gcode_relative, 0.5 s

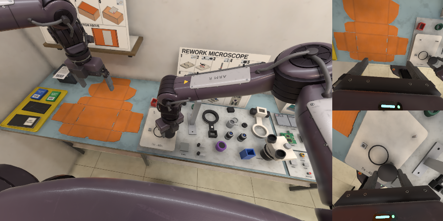R 411 46 78, 0 0 -100, 66 -75 0, 56. L 474 353 264, 0 0 -100, -1 -100 0, 110. Base. Camera 127 15 661, 56 9 -82, 16 -99 0

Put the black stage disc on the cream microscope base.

T1 G91 G1 X16.4 Y45.3 Z-11.4 A0.1 B-0.2 C-10.0 S50.0
T2 G91 G1 X-0.4 Y0.2 Z-0.1
